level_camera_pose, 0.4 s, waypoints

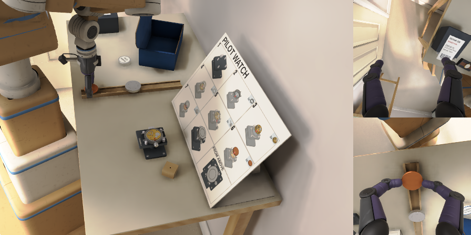R -226 808 910, 0 100 0, -9 0 100, 39, tips 0 -28 130, 0 27 130. L -355 610 1494, 0 100 0, 59 0 -80, 126, tips 0 75 146, 0 -74 147. Base. Camera 1693, 6 71 70, 100 -8 0
R443702478500600500491500600039t500500500i500500500 L411653623500600500559500420126t500500500i500500500 B500500500

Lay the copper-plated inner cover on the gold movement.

R453687470500600500467500594024t500506498i500492497 L411653624
